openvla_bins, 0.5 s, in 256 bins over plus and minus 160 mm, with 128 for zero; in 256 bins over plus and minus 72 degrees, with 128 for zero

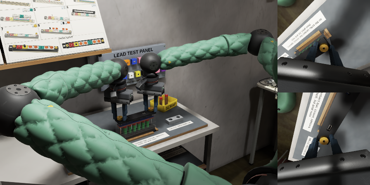R 54 70 1201, 3 92 39, -93 -12 35, 33. L -79 102 1132, 3 92 39, -94 -11 33, 33. Camera 656, -3 -92 -39

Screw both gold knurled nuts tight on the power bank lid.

128 128 128 125 34 89 77 128 128 128 125 34 89 77
